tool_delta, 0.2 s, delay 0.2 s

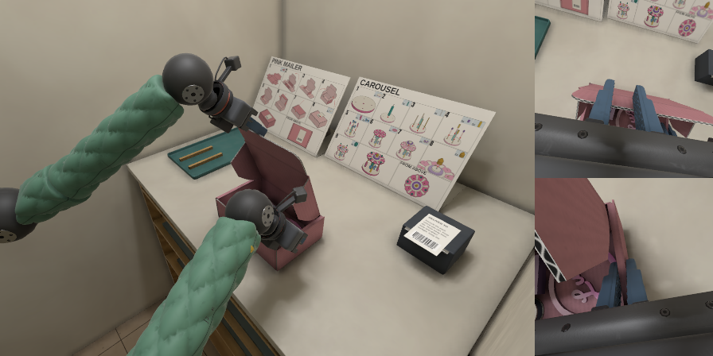R 58 525 486, 48 77 42, 66 0 -75, 9. L -33 309 627, 54 70 47, 66 0 -76, 26. Base. Camera 589, -2 58 81, 100 3 0

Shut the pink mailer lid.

R500500500500500500492 L434500508500522500500
